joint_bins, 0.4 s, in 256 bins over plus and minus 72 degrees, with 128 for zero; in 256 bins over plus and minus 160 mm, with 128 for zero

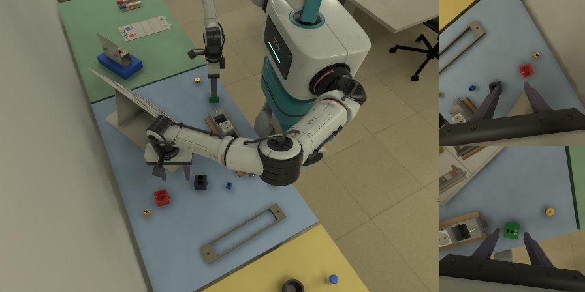R joints 103 52 -123 136 -102 69 -84, 300 -201 73, 0 0 -100, -20 -98 0, 67. L joints 106 35 -117 84 105 -75 120, 530 222 142, 0 1 -100, 97 -24 0, 67. Torso joints 386. Base. Camera 490 630 947, -14 -51 -85, -97 25 1

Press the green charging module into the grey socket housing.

128 128 128 128 128 128 128 133 112 113 127 90 133 133 132 133 129 128 128 128
